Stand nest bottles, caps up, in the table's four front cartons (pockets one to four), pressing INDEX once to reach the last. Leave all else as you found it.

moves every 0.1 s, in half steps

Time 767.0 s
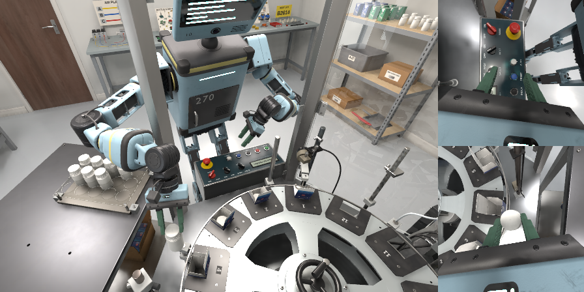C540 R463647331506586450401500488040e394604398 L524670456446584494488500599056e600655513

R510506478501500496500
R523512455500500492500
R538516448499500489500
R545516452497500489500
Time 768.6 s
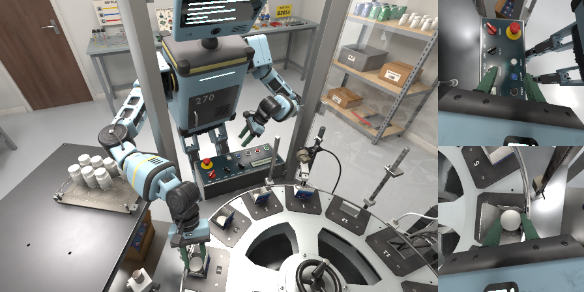C540 R479671317513587452401508488040e413614393 L524670456446584494488500599056e600655513

R499500502
hold
hold
R500500500500500500510
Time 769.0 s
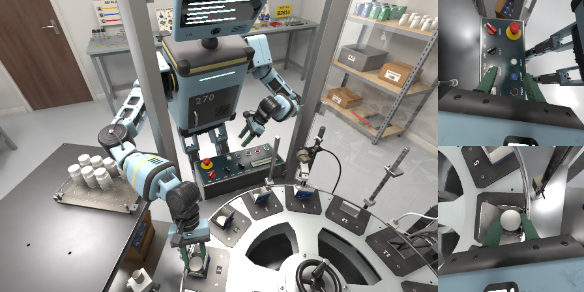C540 R479671318513587452401508488040e413614393 L524670456446584494488500599056e600655513

R500500500500500500504
hold
hold
R500496500
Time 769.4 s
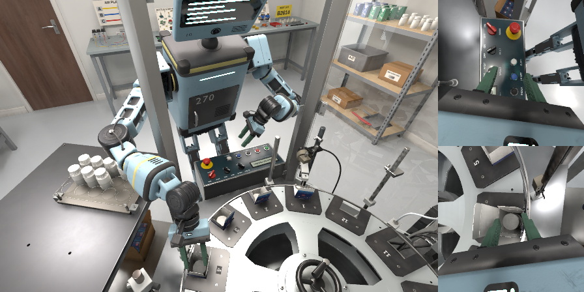C540 R479671318513587452401508488044e413614393 L524670456446584494488500599056e600655513

R497476497498500501500
R489454495495500503500
R471440500496500505500
R452434509498500508500
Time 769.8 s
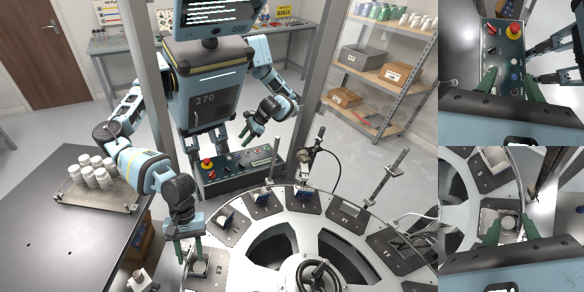C540 R475660318511586450401505488044e410611393 L524670456446584494488500599056e600655513

R439434518500500508500
R430442526502500507512
R426454535503500505500
R423464544501498502500
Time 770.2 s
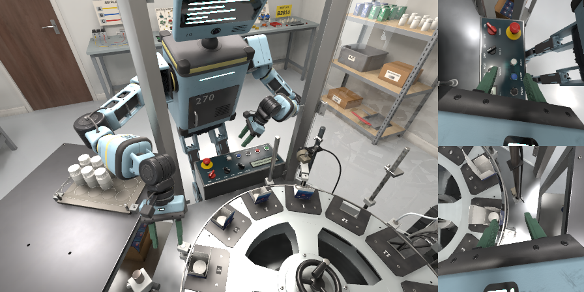C540 R459648324507586450401501487056e396605397 L524670456446584494488500599056e600655513

R423472551501496502500
R423476553
R422478555502498501500
R422478555502496499500
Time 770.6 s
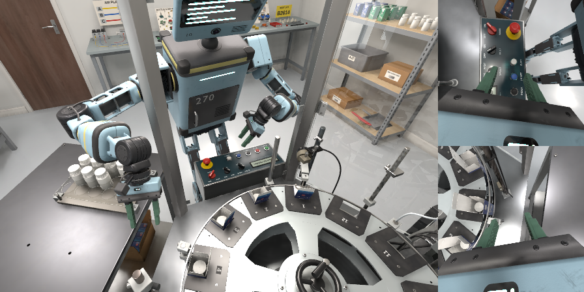C540 R442643336507586450401500485056e378602408 L524670456446584494488500599056e600655513

R425480551
R432482547500498500500
R448486537500498500500
R464490525
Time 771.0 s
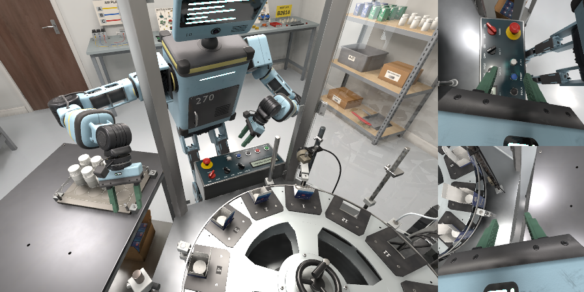C540 R429639346509586450401500483056e365599420 L524670456446584494488500599056e600655513

R482496512502498501500
hold
hold
hold
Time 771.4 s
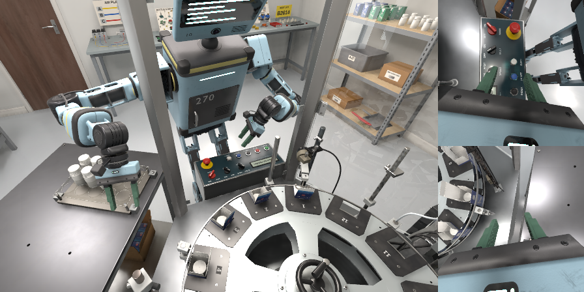C540 R427639347509587451402500482056e363599423 L524670456446584494488500599056e600655513

hold
hold
hold
hold
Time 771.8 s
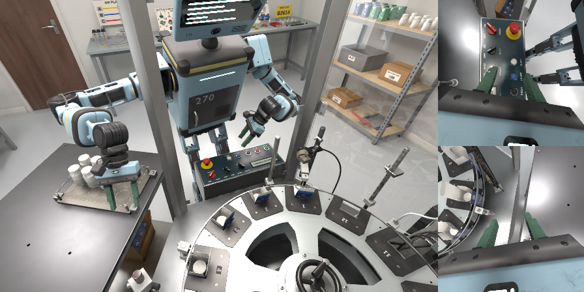C540 R427639347509587451402500482056e363599422 L524670456446584494488500599056e600655513

hold
hold
hold
hold
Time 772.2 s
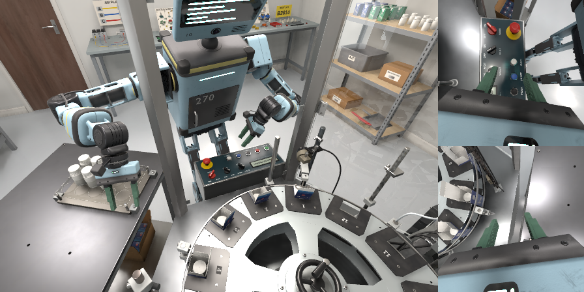C540 R427639347509587451402500482056e363599422 L524670456446584494488500599056e600655513

done
